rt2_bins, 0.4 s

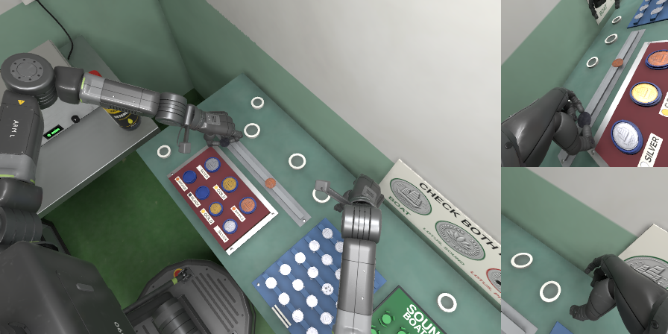R 644 -113 81, -4 24 -97, 99 16 0, 48, tips 15 4 124, 15 90 124, 6 43 74, -10 40 66, -21 39 59. L 512 246 37, 0 -1 -100, -86 51 0, 15, tips 17 -25 107, 17 -66 108, 6 -43 68, -10 -40 61, -21 -40 55. Base. Camera 337 -203 911, 19 35 -92, 76 -64 -9

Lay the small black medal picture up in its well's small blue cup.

0 128 128 128 128 128 128 129 128 128 128 128 128 128 128 128 128 128 128 128 128 128 128 63 98 136 123 132 128 223 128 128 128 128 128 128 128 128 128 128 128 128 128 128 128 128 128 128
